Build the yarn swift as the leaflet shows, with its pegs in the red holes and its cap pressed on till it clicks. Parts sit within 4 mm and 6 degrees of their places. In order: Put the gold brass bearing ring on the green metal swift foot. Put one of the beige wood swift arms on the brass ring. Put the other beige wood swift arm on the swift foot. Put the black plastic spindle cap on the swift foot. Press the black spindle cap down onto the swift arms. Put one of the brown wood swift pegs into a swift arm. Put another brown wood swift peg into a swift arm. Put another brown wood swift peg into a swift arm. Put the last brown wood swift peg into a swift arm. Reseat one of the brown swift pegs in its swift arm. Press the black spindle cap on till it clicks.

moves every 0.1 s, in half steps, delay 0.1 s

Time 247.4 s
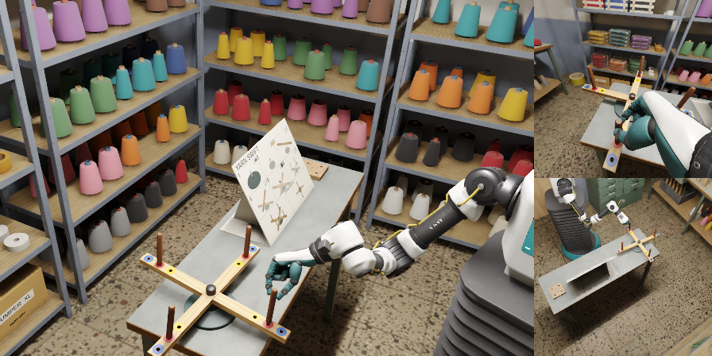C531 R519717476467584457413491549003t516535624i516559625m507546563r490543555l478542551e607727526

R503508499
R502508501502498501500t502518493i503482493
R502510501502498501500t502522491i503478490
R503510499t503525489i504475488
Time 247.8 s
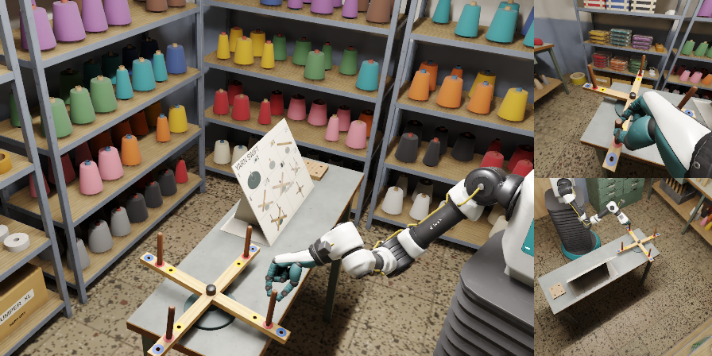C531 R519718476467584456412490547003t517535624i517559625m507546563r490543555l478542551e607728527

R503510499500498500500t503528487i500471485
R501510498502498501500t505530485i498467481
R501512498502498501500t508533482i505465479
R503512499i506466480
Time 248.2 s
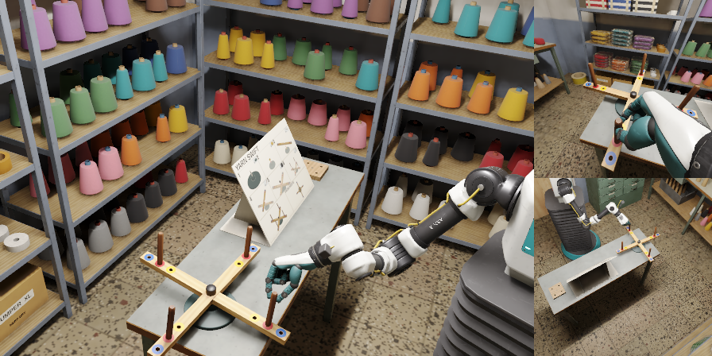C531 R519720476467584456412489546001t514536623i517559625m507546563r490543555l478542551e608728529

R503512499502498501500
R501512498t508533482
R501514498
R501512498t503527485i506473483
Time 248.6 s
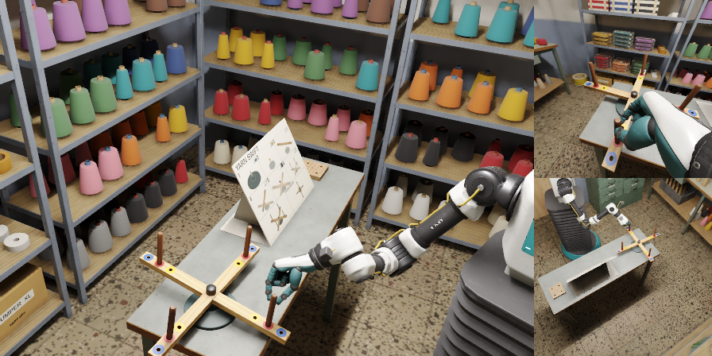C531 R519723476467584457411488545000t517543621i517552622m507546563r490543555l478542551e610729529

R503502499500498500500t503527485i506472483
R503500499t498496504i499505503m499498512r501497511l501497509
Rt499497504i499504503
Rt499499503i499502502
